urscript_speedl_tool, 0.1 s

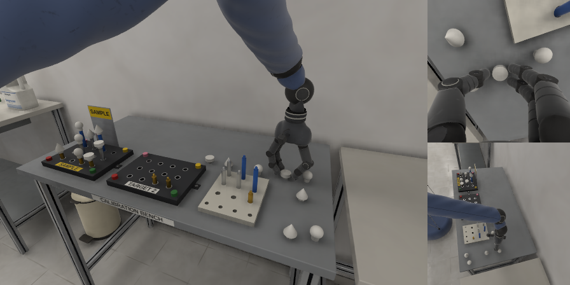R 234 428 635, 0 100 0, -71 0 71, 36, tips 0 -30 177, 15 28 178, -15 28 178. Base. Camera 462, -1 45 89, 100 2 0

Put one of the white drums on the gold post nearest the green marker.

speedl(in_tool([0.003, 0.003, 0.015, 0.00, 0.00, 0.00]), a=5)
rq_move(212)
set_thumb([0.000, 0.010, 0.000])
set_index([0.000, 0.000, 0.000])
set_middle([0.000, 0.000, 0.000])
set_base([0.000, 0.000, 0.00])
